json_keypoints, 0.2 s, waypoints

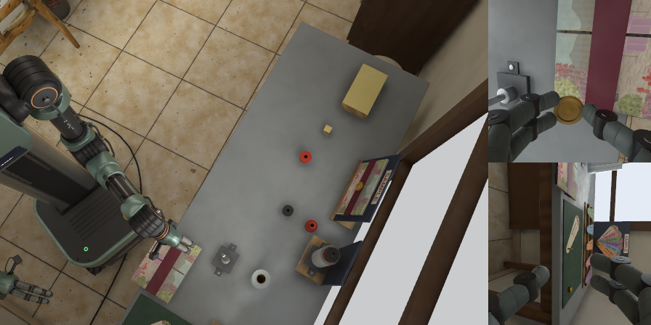R 364 -153 866, 81 47 -35, 30 18 94, 40, tips 0 -29 146, 12 28 147, -12 28 147. L 509 247 839, 32 12 -94, -88 -32 -34, 23, tips 0 21 145, 12 -18 147, -12 -20 146. Base. Camera 727 301 2189, -21 19 -96, 66 75 1
{"right": {"points": [266.9, -209.1, 907.4, 355.5, -158.4, 837.5, 373.5, -147.8, 893.8], "thumb": [0.0, -28.9, 145.9], "index": [11.5, 28.1, 146.7], "middle": [-11.5, 28.2, 146.8]}, "left": {"points": [470.1, 233.3, 951.9, 489.8, 240.4, 831.8, 527.6, 254.0, 846.4], "thumb": [0.0, 20.7, 145.4], "index": [11.5, -17.9, 146.7], "middle": [-11.5, -20.2, 146.5]}, "base": [0.0, 0.0, 0.000]}

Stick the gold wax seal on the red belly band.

{"right": {"points": [266.6, -208.0, 907.7, 355.3, -157.5, 837.8, 373.2, -146.7, 894.2], "thumb": [0.0, -28.7, 145.9], "index": [11.5, 28.0, 146.8], "middle": [-11.5, 28.6, 146.8]}, "left": {"points": [470.0, 234.1, 951.4, 496.1, 243.7, 833.8, 520.8, 252.6, 843.4], "thumb": [0.0, 11.9, 142.6], "index": [11.5, -11.2, 144.8], "middle": [-11.5, -13.3, 144.5]}, "base": [-7.4, -45.1, -0.001]}
